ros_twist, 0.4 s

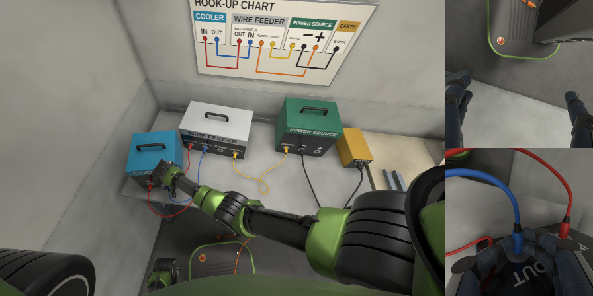R 466 224 930, 10 44 -89, -8 90 43, 8, tips 0 -14 144, 12 12 146, -12 10 146. L 36 216 751, -1 0 -100, -100 0 1, 126, tips 0 75 145, 12 -74 147, -12 -74 147. Base. Head -7 57. Camera 99 -6 1820, 54 -6 -84, -12 -99 0

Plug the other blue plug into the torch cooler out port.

right_twist: {linear: {x: 0.013, y: 0.000, z: 0.001}, angular: {x: 0.00, y: 0.00, z: 0.00}}
right_gripper: {position: 0.000}
right_thumb: {thumb_x: 0.000, thumb_y: 0.000, thumb_z: 0.000}
right_index: {index_x: 0.000, index_y: 0.000, index_z: 0.000}
right_middle: {middle_x: 0.000, middle_y: 0.000, middle_z: 0.000}
left_twist: {linear: {x: -0.001, y: 0.000, z: 0.000}, angular: {x: 0.00, y: 0.00, z: 0.00}}
left_gripper: {position: 0.126}
left_thumb: {thumb_x: 0.000, thumb_y: 0.000, thumb_z: 0.000}
left_index: {index_x: 0.000, index_y: 0.000, index_z: 0.000}
left_middle: {middle_x: 0.000, middle_y: 0.000, middle_z: 0.000}
cmd_vel: {linear: {x: -0.001, y: 0.000}, angular: {z: 0.001}}
head: {pan: 0.00, tilt: 0.00}
